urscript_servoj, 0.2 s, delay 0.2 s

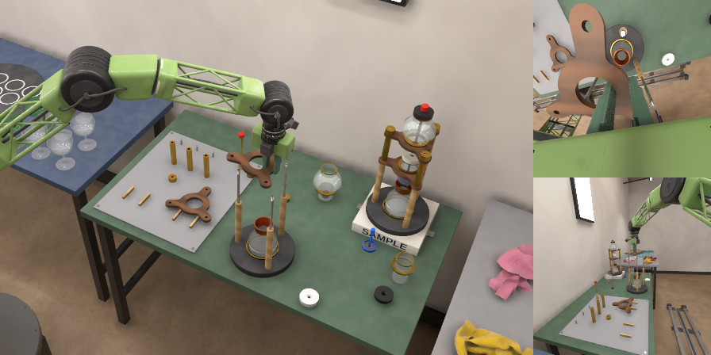R joints 13 48 59 0 73 -56, 1028 -226 344, 0 1 -100, 67 -74 -1, 22. Torso joints 571. Base. Camera 559 -1426 1556, 26 67 -69, 95 -32 4
servoj([0.2315, 0.8321, 1.0313, 0.0076, 1.2823, -0.9715])
rq_move(201)
set_torso([0.571])
set_base([0.000, 0.000, 0.0000])

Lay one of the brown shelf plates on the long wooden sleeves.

servoj([0.2551, 0.8592, 0.9810, 0.0074, 1.3054, -0.9862])
rq_move(224)
set_base([0.000, 0.000, -0.0005])
